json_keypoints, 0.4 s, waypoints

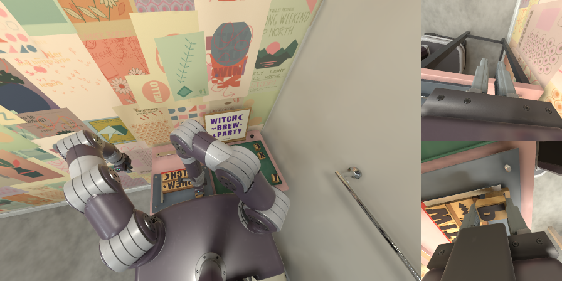R 271 0 71, 0 -1 -100, -100 3 0, 49. L 468 409 84, 0 0 -100, 100 0 0, 17. Base. Head -12 54. Camera 14 -12 900, 57 -12 -81, -20 -98 0
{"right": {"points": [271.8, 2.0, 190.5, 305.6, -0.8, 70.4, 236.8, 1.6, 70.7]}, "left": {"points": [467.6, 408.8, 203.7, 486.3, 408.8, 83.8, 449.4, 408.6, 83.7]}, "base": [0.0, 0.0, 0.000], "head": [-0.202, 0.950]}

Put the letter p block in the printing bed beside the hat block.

{"right": {"points": [257.4, 55.3, 190.2, 286.9, 54.6, 70.2, 227.8, 54.8, 70.3]}, "left": {"points": [468.1, 408.3, 203.8, 486.3, 408.7, 83.7, 449.4, 408.5, 83.8]}, "base": [0.5, -0.6, 0.000]}
